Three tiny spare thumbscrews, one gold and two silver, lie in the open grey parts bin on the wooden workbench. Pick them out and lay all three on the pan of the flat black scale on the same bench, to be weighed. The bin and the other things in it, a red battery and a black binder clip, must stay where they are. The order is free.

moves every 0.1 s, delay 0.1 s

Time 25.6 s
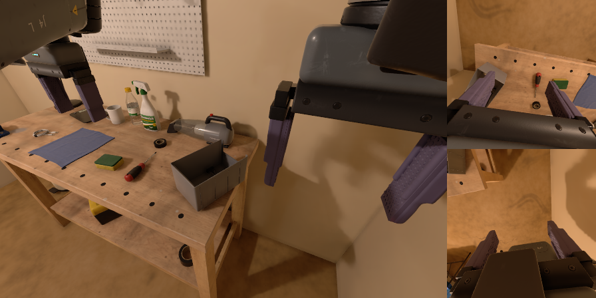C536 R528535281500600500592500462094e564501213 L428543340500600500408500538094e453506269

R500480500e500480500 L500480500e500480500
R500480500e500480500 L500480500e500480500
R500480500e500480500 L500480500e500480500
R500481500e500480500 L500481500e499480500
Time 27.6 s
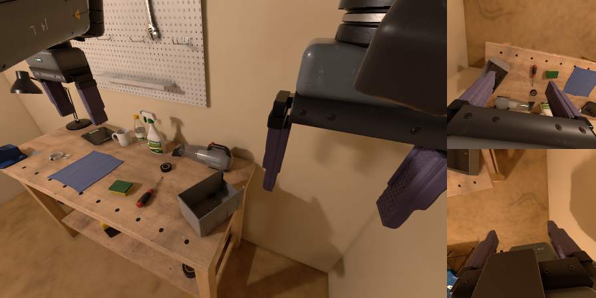C536 R528537281500600500592500462094e563501213 L428545340500600500408500538094e452507269

R500499500 B499501498
B498505492
B495510484
B493516475
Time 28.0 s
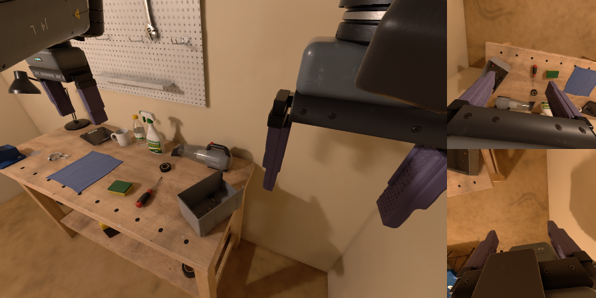C536 R528537281500600500592500462094e562501213 L428544340500600500408500538094e452507269

B490521466
B488527458
B486531451
B485535445
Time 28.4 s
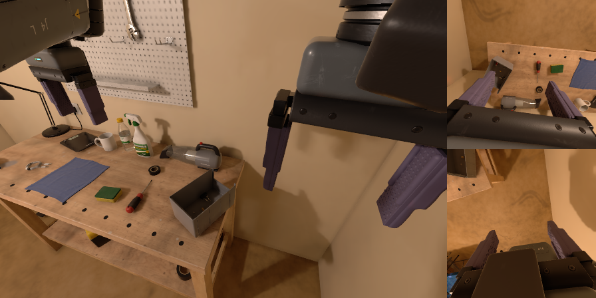C536 R528537281500600500592500462094e563501213 L428544340500600500408500538094e452506269

B483539438
B482543433
B481546429
B481547425
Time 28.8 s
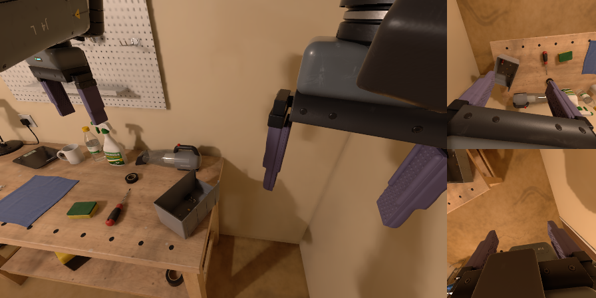C536 R528537281500600500592500462094e563501213 L428544340500600500408500538094e452507269

B480549423
B480551421
B479551420
B479551420
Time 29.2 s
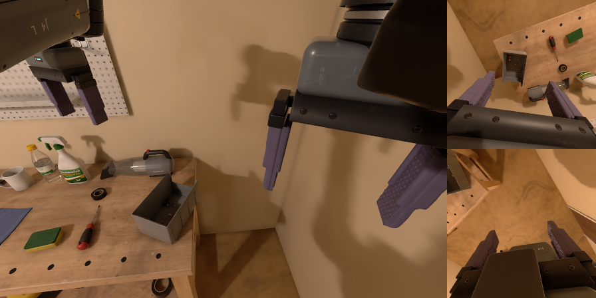C536 R528537281500600500592500462094e563501213 L428544340500600500408500538094e453506269

B480550421
B480549423
B481547426
B482544430
